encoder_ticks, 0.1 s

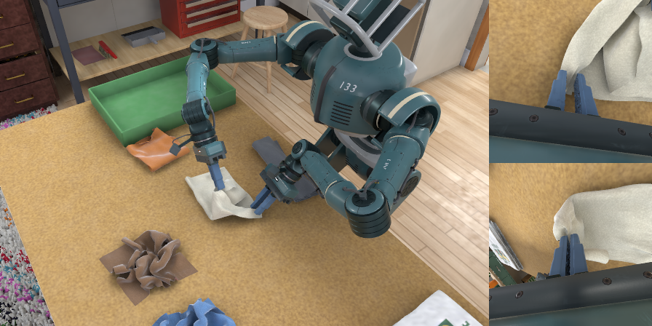R joints 87 31 -88 94 -74 59 57, 482 5 90, 0 58 -81, 0 -81 -58, 2. L joints 88 32 -111 135 -148 85 110, 404 80 24, 66 -7 -74, -5 -100 4, 13. Torso joints 279. Base. Camera 871 787 999, -37 -62 -69, -86 51 1
3033,2404,1047,3113,1202,2723,2698,2,3050,2417,788,3583,360,3019,3297,13,279,0,0,2048

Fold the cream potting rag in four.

3034,2396,1046,3110,1200,2722,2702,3,3059,2420,783,3586,372,3035,3280,32,279,0,0,2048
